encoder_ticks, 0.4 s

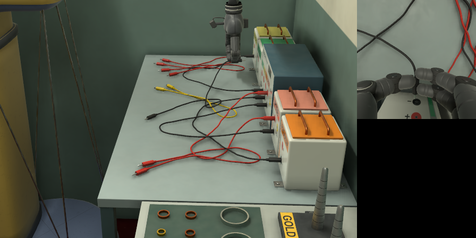R joints 85 10 -109 91 -70 -9 79, 724 89 70, 5 -2 -100, -3 100 -2, 0, tips 0 -13 159, 15 7 160, -15 11 160. Torso joints 880. Base. Camera 605 -1704 682, -4 90 -43, 100 5 0
3012,2162,804,3081,1250,1948,2950,0,0,-13,159,15,7,160,-15,11,160,880,0,0,2048

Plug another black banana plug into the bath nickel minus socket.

2992,2143,790,3005,1280,1949,2907,0,0,8,143,15,-12,148,-15,-7,149,879,0,0,2048
